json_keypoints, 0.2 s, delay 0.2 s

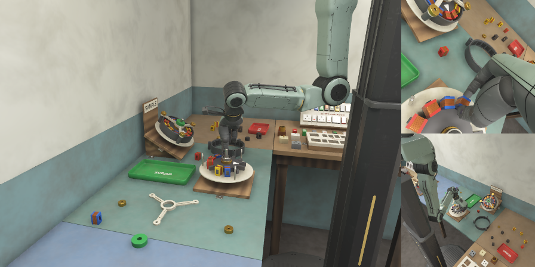R 385 31 98, -2 11 -99, 24 -97 -11, 8, tips 20 37 148, 21 74 150, 8 54 76, -14 52 68. Base. Camera 204 1029 512, 26 -91 -32, -96 -27 0
{"arm": {"points": [387.8, 18.1, 217.2, 382.0, 44.7, 99.5, 388.5, 18.1, 96.4], "thumb": [19.6, 37.2, 148.3], "index": [20.9, 73.7, 150.4], "middle": [8.3, 54.2, 76.1], "ring": [-13.6, 52.0, 67.7]}, "base": [0.0, 0.0, 0.000]}

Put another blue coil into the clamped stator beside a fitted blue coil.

{"arm": {"points": [384.9, 28.7, 217.4, 380.3, 49.8, 99.0, 385.0, 30.5, 97.0], "thumb": [20.5, 44.2, 146.6], "index": [22.0, 65.8, 148.3], "middle": [8.3, 53.6, 76.3], "ring": [-13.6, 51.2, 68.0]}}
